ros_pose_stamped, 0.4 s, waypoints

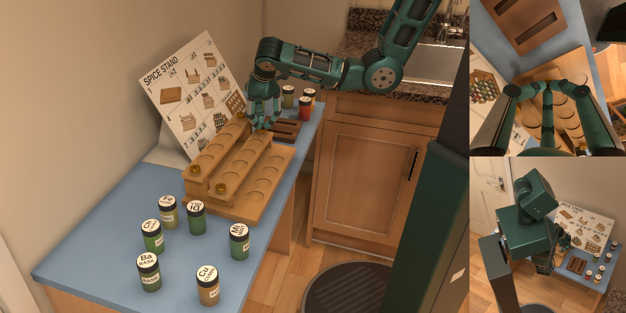R 348 266 99, 1 -1 -100, -95 31 -1, 8, tips 0 -12 152, 11 6 153, -11 6 153. Base. Camera -497 797 680, 73 -38 -57, -48 -88 -3
pose: {position: {x: 0.3484, y: 0.2655, z: 0.0993}, orientation: {x: -0.589, y: 0.808, z: -0.004, w: 0.001}}
gripper: {position: 0.0080}
thumb: {thumb_x: 0.0000, thumb_y: -0.0122, thumb_z: 0.1522}
index: {index_x: 0.0108, index_y: 0.0063, index_z: 0.1529}
middle: {middle_x: -0.0106, middle_y: 0.0061, middle_z: 0.1528}
base: {forward: 0.0000, left: 0.0000, turn_left: 0.000}

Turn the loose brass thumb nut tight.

pose: {position: {x: 0.3479, y: 0.2650, z: 0.0988}, orientation: {x: -0.749, y: 0.662, z: -0.001, w: -0.003}}
thumb: {thumb_x: 0.0000, thumb_y: -0.0126, thumb_z: 0.1524}
index: {index_x: 0.0114, index_y: 0.0063, index_z: 0.1530}
middle: {middle_x: -0.0111, middle_y: 0.0062, middle_z: 0.1529}
base: {forward: 0.0002, left: 0.0000, turn_left: 0.000}
